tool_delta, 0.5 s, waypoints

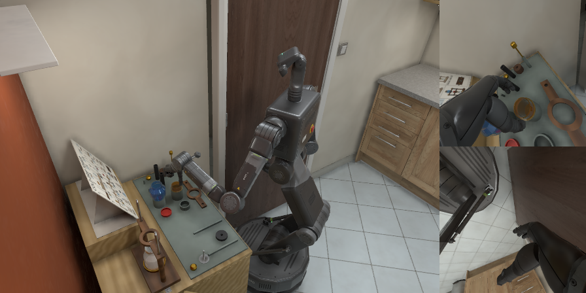R 362 1338 1554, 90 42 -9, -32 80 51, 96, tips 15 -12 123, 21 106 124, 4 106 125, -13 107 122, -28 104 102. L -225 1140 1260, 0 100 0, 63 0 -77, 72, tips 15 -3 124, 24 -90 126, 6 -90 125, -10 -40 66, -21 -39 60. Base. Camera 2055, 0 59 80, 100 0 0

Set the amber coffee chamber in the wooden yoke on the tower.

R500500500 L498502539500500500481t500490500i500505500m500507500r500500498l500500499
